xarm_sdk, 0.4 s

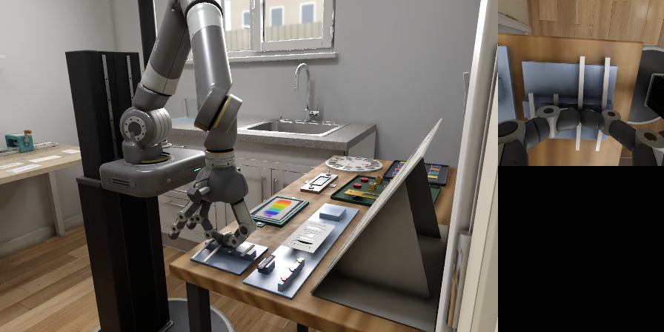R 453 -170 26, 0 0 -100, -100 -1 0, 0, tips 0 -13 158, 30 115 165, 0 9 160, -30 115 165. Camera 864 -718 379, -51 82 -26, 85 52 -2
arm.set_servo_cartesian([453.1, -170.1, 26.2, 179.8, -0.2, -89.4])
arm.set_gripper_position(0)
arm.move_thumb(0.0, -13.1, 157.9)
arm.move_index(30.3, 115.2, 164.5)
arm.move_middle(0.0, 8.5, 160.1)
arm.move_ring(-30.3, 115.2, 164.5)

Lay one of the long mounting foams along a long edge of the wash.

arm.set_servo_cartesian([452.0, -163.2, 53.5, 179.8, -0.2, -89.4])
arm.move_thumb(0.0, -10.9, 156.4)
arm.move_index(30.3, 110.5, 167.3)
arm.move_middle(0.0, 4.7, 158.4)
arm.move_ring(-30.3, 110.5, 167.3)
